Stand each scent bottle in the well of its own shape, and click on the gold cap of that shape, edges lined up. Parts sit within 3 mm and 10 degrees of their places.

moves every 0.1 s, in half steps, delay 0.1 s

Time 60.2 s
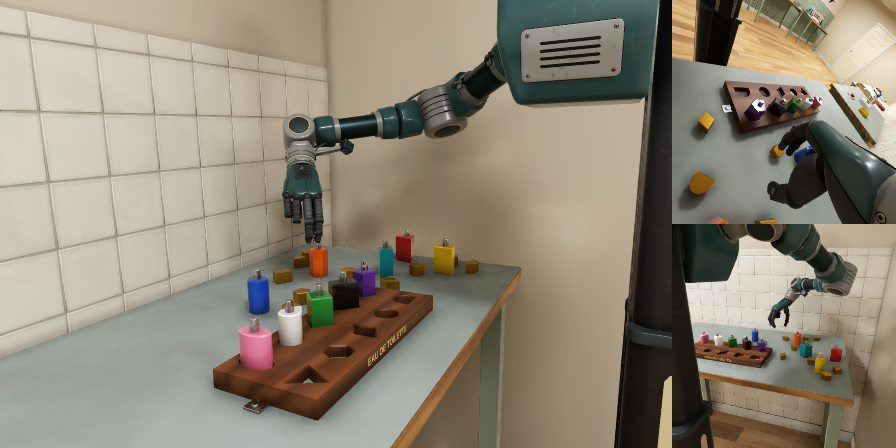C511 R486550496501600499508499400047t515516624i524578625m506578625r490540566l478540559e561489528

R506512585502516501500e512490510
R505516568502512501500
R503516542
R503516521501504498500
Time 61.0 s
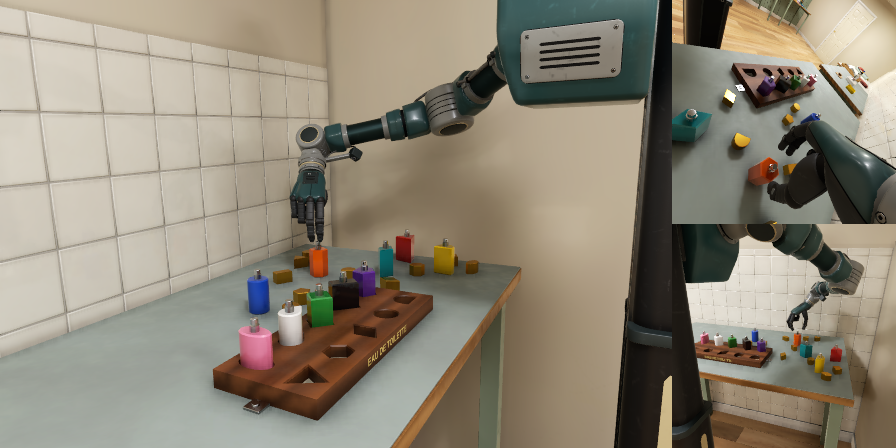C511 R487555516501600499496499400047t515516624i524578625m506578625r490540566l479539559e562489529

hold
hold
R500496494
hold
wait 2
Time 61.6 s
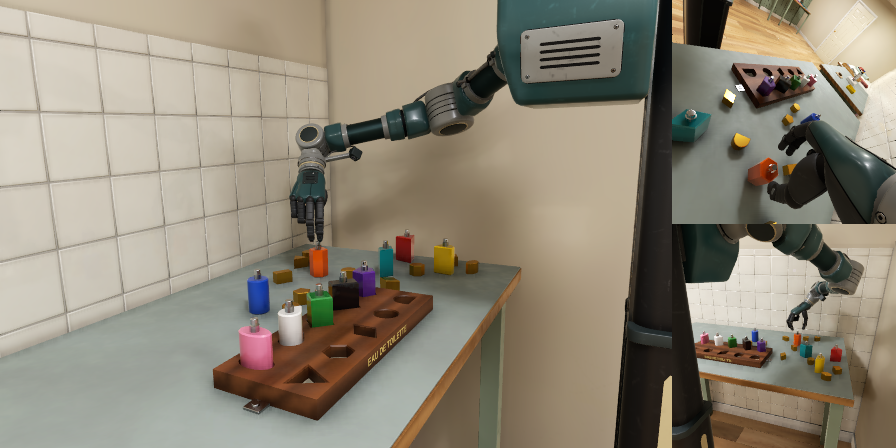C511 R487555515501600500496500400047t515516624i524578625m506578625r490540566l479539559e562489529

R500516497
R500536497
R501550496
R503550497t500503500i500498500m500498500
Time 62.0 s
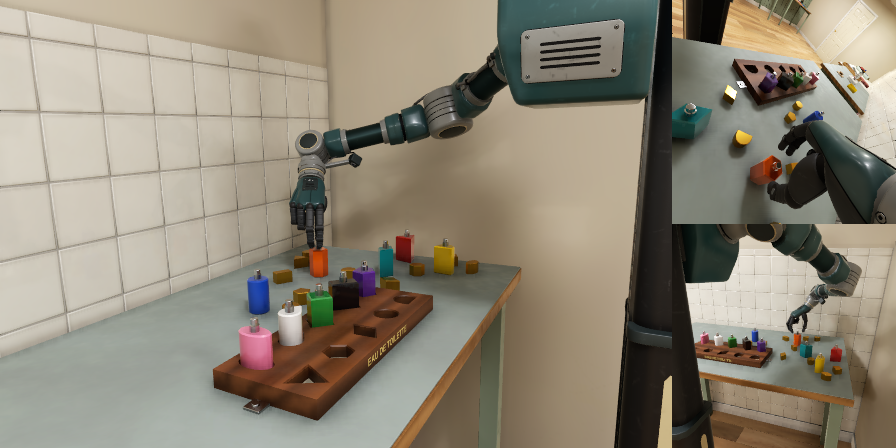C511 R487560515501600499496499400047t515516624i524578625m506578625r490540566l479539559e561491528

R504538495502498501500t500508500i500492500m500492500
R503524497t500512500i500489500m500488500
R503512497t500511500i500489500m500488500
Rt500499500i500494500m500494500
